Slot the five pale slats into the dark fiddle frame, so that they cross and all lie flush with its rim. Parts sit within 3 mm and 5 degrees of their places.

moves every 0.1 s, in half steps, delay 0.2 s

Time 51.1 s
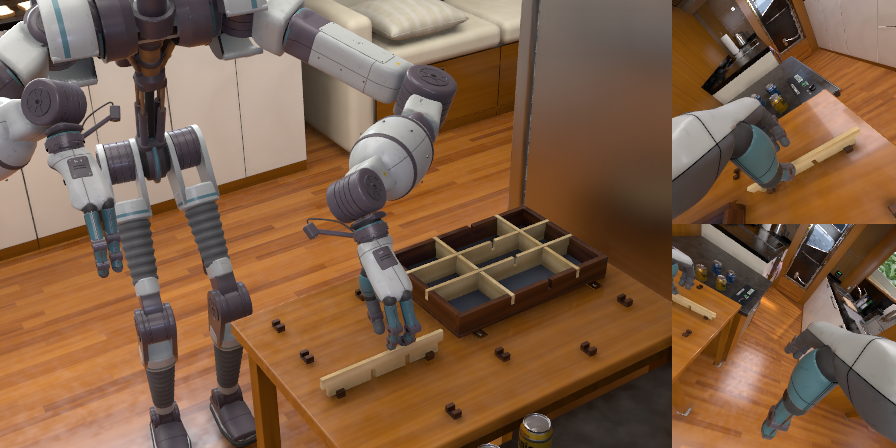C531 R392711594500600500541500409119t521486652i530630654m506630655e278706639 L512757587503600495449505586030t522467653i530417654m506417654e540703721

L502556501t500497500i500504500m500505500
L500544500i500504500m500505500e495514502
L500530500t499497500i500504500m500505500
L502516501t499497500i500504500m500505500
Lt500497500i500504500m500505500
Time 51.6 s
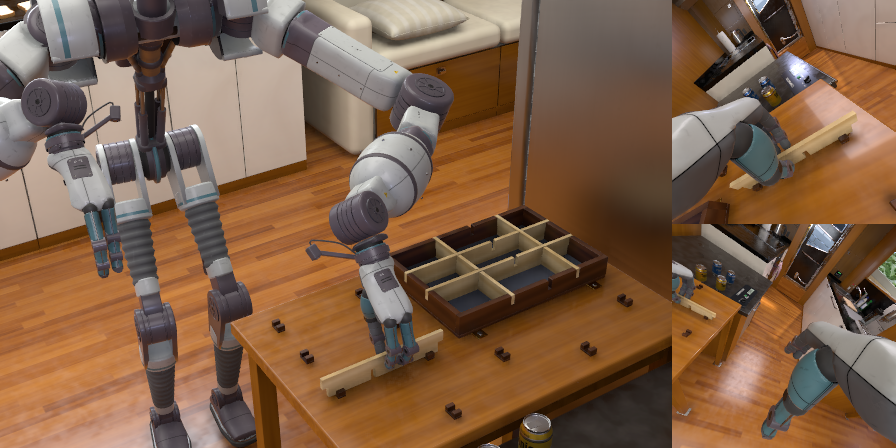C531 R392711594500600500541500409119t521486652i530630654m506630655e278706639 L512769587502600495450505586018t522463653i530423654m506425654e538708721

L500502500t500497500i500504500m500505500
Lt500497500i500504500m500505500
Lt500497500i500504500m500505500
Lt500499500i500505500m500501500
Lt500501500i500505500m500500499
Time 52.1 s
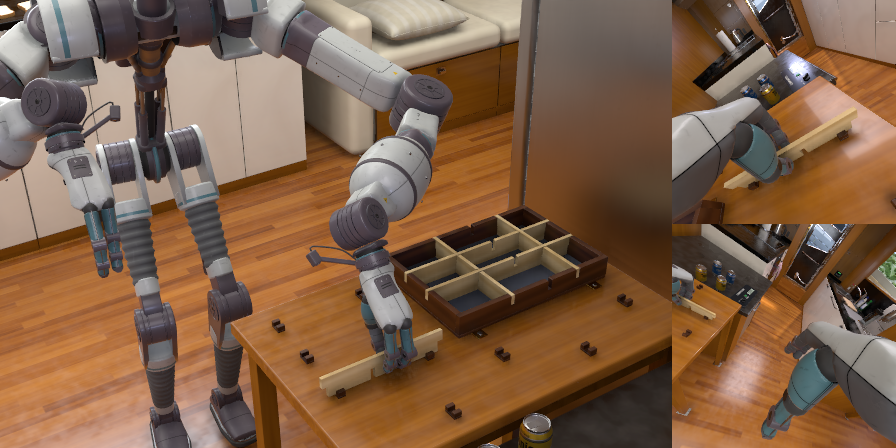C531 R392711594500600500541500409119t521486652i530630654m506630655e278706639 L512771587502600495450505586007t521459653i530430655m506432655e538708721

Lt500499500i500500499m500502499
L500498500t501492498i500502498m500505498
L500486500t501486496i500506497m501506498
L500468500t502483495i499509497m501507497
L500446500
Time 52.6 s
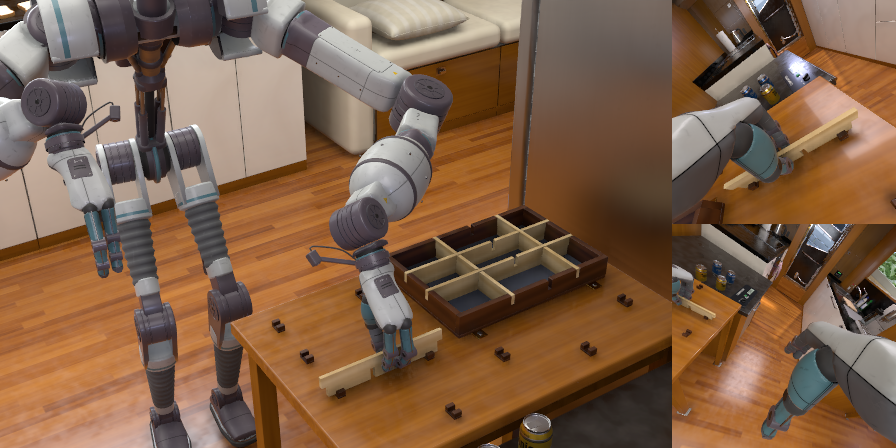C531 R392711594500600500541500409119t521486652i530630654m506630655e278706639 L512771587502600495450505586004t521458653i530433654m505433655e538708722

L503432504500498500500e513468498
L511432513500492500500
L522442527500484500500t501485495
L538464547502474501500
L555476563502464501500
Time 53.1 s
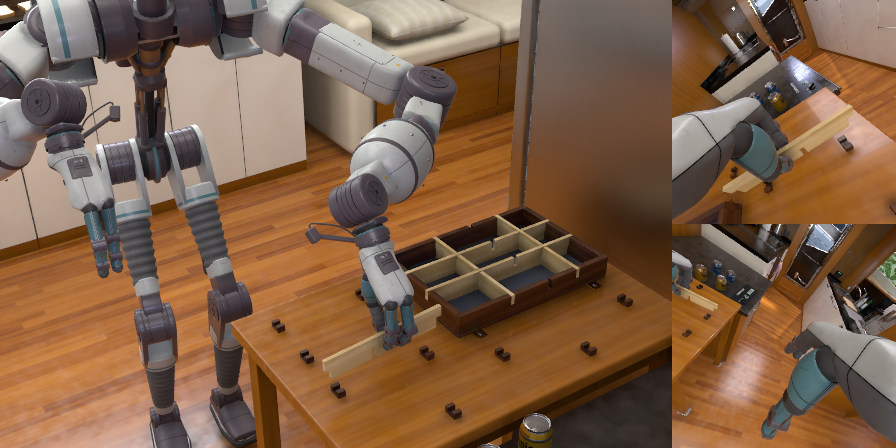C531 R392711594501600500541500409119t521486652i530630654m506630655e278706639 L513757588502600495448506585003t522456653i529433654m506434655e541703722

L563488577502458501500e525490547
L567494583502456501500e525490552
L568498586502454501500e521492550
L568500586502452501500e518496548
L570502585503452499500e516496547
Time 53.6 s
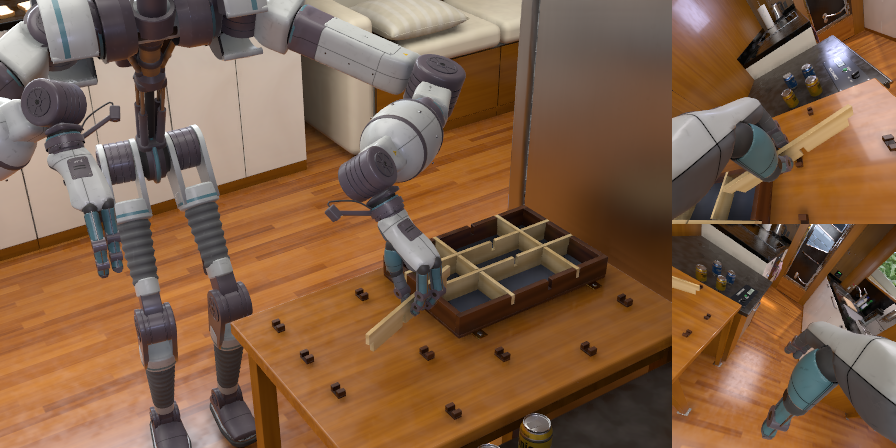C531 R392711594501600500541500409119t521486652i530630654m506630655e278706639 L529751607503600496421505562002t522456653i529433654m506434655e548700736

L570502585504452500500e515494544
L569502587504452500500e514494546
L569500587503452499500e514494546
L569500584503454499500e512494545
L569502584502454501500e511494544
